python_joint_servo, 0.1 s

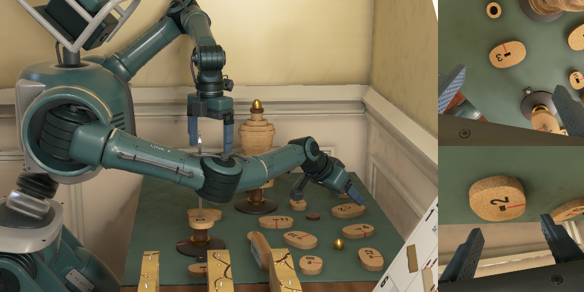R joints 72 7 -78 59 -129 45 26, 679 56 43, 62 40 -68, -54 84 0, 68. L joints 129 23 -110 116 -58 74 126, 339 48 182, 0 0 -100, 69 -72 0, 104. Torso joints 271. Base. Camera 300 -1601 644, 4 96 -27, 100 -4 0
right.servo_j([1.257, 0.119, -1.356, 1.035, -2.256, 0.787, 0.451])
right.gripper.move(0.068)
left.servo_j([2.247, 0.407, -1.915, 2.028, -1.017, 1.285, 2.196])
left.gripper.move(0.104)
torso.move(0.271)
base.move(0.000, 0.000, 0.000)

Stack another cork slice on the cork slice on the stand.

right.servo_j([1.239, 0.124, -1.362, 1.037, -2.289, 0.782, 0.490])
left.servo_j([2.246, 0.406, -1.915, 2.027, -1.017, 1.285, 2.196])
